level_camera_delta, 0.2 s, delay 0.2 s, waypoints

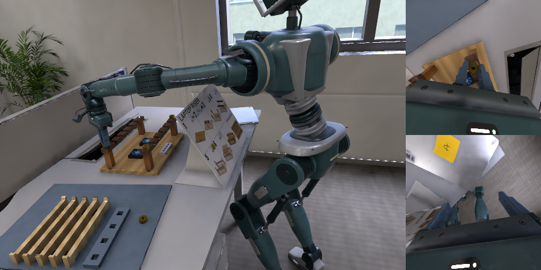R 213 396 1395, 0 100 0, 76 0 64, 110. L -423 475 1005, 0 100 0, -66 0 75, 23. Base. Camera 605, -4 43 90, 100 9 0

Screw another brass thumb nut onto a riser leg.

R500499500 L500500500500610500492 B500500500
